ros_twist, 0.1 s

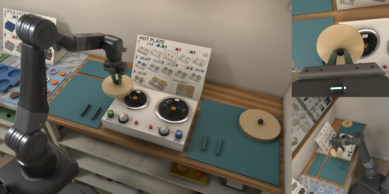R 574 -6 158, 0 1 -100, 30 -95 0, 23. Base. Camera -97 -736 1019, 55 44 -71, 62 -78 -1

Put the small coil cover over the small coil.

twist: {linear: {x: 0.039, y: -0.217, z: 0.042}, angular: {x: 0.00, y: 0.00, z: 0.00}}
gripper: {position: 0.000}
cmd_vel: {linear: {x: 0.000, y: 0.000}, angular: {z: 0.00}}
